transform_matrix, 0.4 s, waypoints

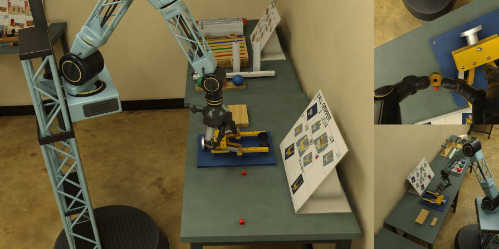R 489 -357 123, 0 0 -100, 73 69 0, 21, tips 0 -25 159, 30 106 171, 0 19 161, -30 105 171. Camera -23 -1739 1113, 24 82 -52, 95 -32 -7
matrix: -0.686 0.728 0.003 0.489 0.728 0.686 -0.002 -0.357 -0.003 0.001 -1.000 0.123; gripper: 0.021; thumb: 0.000 -0.025 0.159; index: 0.030 0.106 0.171; middle: 0.000 0.019 0.161; ring: -0.030 0.105 0.171

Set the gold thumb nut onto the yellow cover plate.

matrix: -0.953 0.302 0.004 0.499 0.302 0.953 -0.002 -0.325 -0.005 -0.001 -1.000 0.131; gripper: 0.006; thumb: 0.000 -0.011 0.151; index: 0.030 0.101 0.174; middle: 0.000 -0.002 0.149; ring: -0.030 0.100 0.174
